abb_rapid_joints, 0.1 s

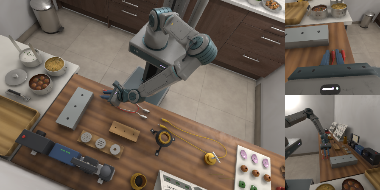R joints -54 65 -46 115 152 -27 128, 519 -56 37, 16 -80 -58, -98 -20 1, 20. Torso joints 584. Base. Camera 842 254 881, -46 -14 -88, -51 85 14
MoveAbsJ [-53.6,64.7,-46.3,115.1,152.5,-27.1,128.5], vmax, fine, tool0;
g_MoveTo 19.6;
Set_torso [584.1];
Set_base [0.0,0.0,0.0];

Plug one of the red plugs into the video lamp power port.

MoveAbsJ [-52.6,64.8,-45.3,114.8,151.2,-27.0,130.3], vmax, fine, tool0;
Set_base [0.1,0.0,0.0];
